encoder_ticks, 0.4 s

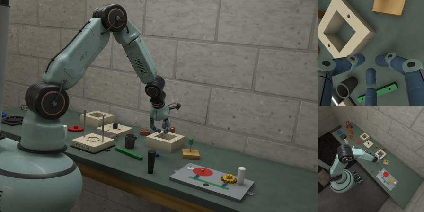R joints 22 27 112 -121 -17 -88, 528 -159 138, 46 4 -89, -87 -20 -46, 19, tips 0 -20 145, 14 8 143, -14 8 143. Torso joints 289. Base. Camera -798 -892 606, 84 49 -23, 51 -86 7
2293,2359,3324,673,1859,1051,19,0,-20,145,14,8,143,-14,8,143,289,0,0,2048

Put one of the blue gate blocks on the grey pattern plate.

2206,2345,3386,719,2048,1237,36,0,-26,147,23,13,147,-22,13,147,289,0,0,2048
